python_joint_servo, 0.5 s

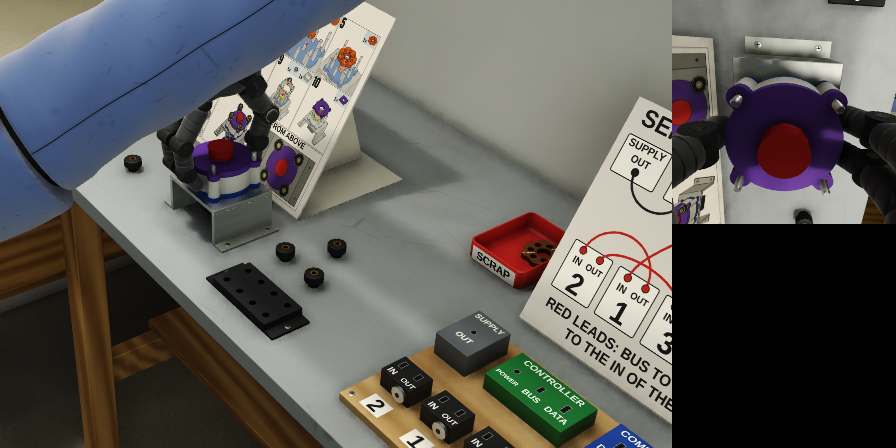R joints 121 23 -114 121 -66 19 13, 619 -24 89, 0 1 -100, -99 12 0, 77, tips 0 -51 177, 15 48 178, -15 48 178. Torso joints 547. Camera -159 -977 832, 60 57 -56, 71 -70 5
arm.servo_j([2.114, 0.403, -1.983, 2.111, -1.156, 0.325, 0.219])
arm.gripper.move(0.077)
arm.move_thumb(0.000, -0.051, 0.177)
arm.move_index(0.015, 0.048, 0.178)
arm.move_middle(-0.015, 0.048, 0.178)
torso.move(0.547)

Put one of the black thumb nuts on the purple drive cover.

arm.servo_j([2.113, 0.401, -1.982, 2.110, -1.156, 0.325, 0.220])
arm.gripper.move(0.097)
arm.move_thumb(0.000, -0.061, 0.177)
arm.move_index(0.015, 0.059, 0.178)
arm.move_middle(-0.015, 0.059, 0.178)
